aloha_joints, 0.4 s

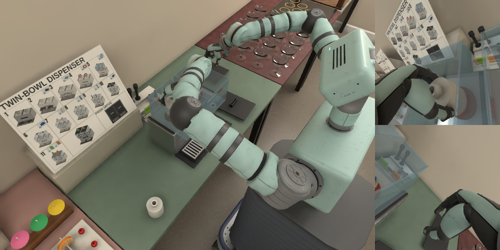R joints 100 64 -90 96 90 -66 78, 602 -199 1041, 0 0 -100, 100 5 1, 19, tips 13 18 104, 12 61 105, 6 37 62. L joints 111 36 -97 83 113 -110 151, 575 96 1034, -1 2 -100, -68 -73 0, 54, tips 13 -7 104, 20 -74 106, 6 -73 105. Torso joints 256. Base. Camera 65 618 1807, 40 -48 -78, -76 -64 1
[1.934, 0.631, -1.695, 1.452, 1.969, -1.918, 2.642, 0.67, 0.013, -0.007, 0.104, 0.020, -0.074, 0.106, 0.006, -0.073, 0.105, 1.749, 1.124, -1.569, 1.673, 1.569, -1.160, 1.361, 0.23, 0.013, 0.018, 0.104, 0.012, 0.061, 0.105, 0.006, 0.037, 0.062, 0.256, 0.000, 0.000, 0.000]

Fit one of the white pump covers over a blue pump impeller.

[1.920, 0.625, -1.700, 1.455, 1.950, -1.905, 2.647, 0.49, 0.013, -0.019, 0.104, 0.020, -0.071, 0.106, 0.005, -0.064, 0.104, 1.749, 1.124, -1.569, 1.673, 1.569, -1.160, 1.362, 0.23, 0.013, 0.018, 0.104, 0.012, 0.061, 0.105, 0.005, 0.037, 0.062, 0.256, 0.000, 0.000, 0.000]
